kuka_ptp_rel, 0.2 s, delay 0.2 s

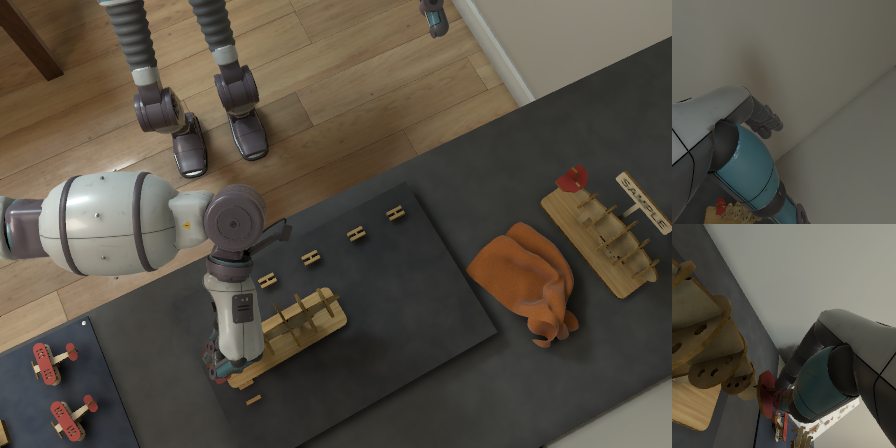R joints 112 23 -88 100 23 -103 55, 827 -42 951, 22 -58 -78, 97 10 20, 0, tips 21 48 153, 26 67 155, 9 55 79. L joints 30 143 20 140 -113 100 24, 567 404 1357, 90 37 -23, 38 -93 0, 119, tips 21 14 152, 30 -130 154, 6 -130 154. Torso joints 391. Camera 965 112 1984, -28 8 -96, 29 96 0

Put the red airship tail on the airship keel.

R: PTP_REL {A1 -0.17, A2 -0.05, A3 -0.07, A4 -0.08, A5 -0.16, A6 0.08, A7 0.08}
